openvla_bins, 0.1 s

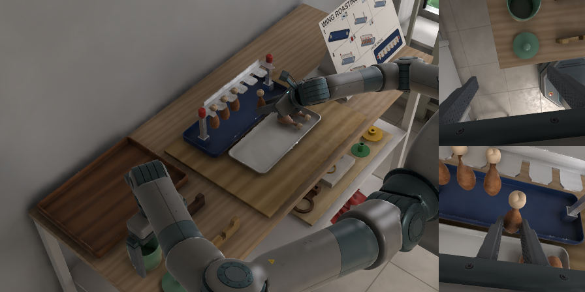R 144 -127 1963, -54 14 83, 61 -62 50, 30. L -132 248 1395, 3 69 72, 66 -56 51, 128. Base. Camera 1415, -3 -69 -72

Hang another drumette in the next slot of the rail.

127 127 128 128 128 128 54 128 128 128 128 128 128 255 128 128 128
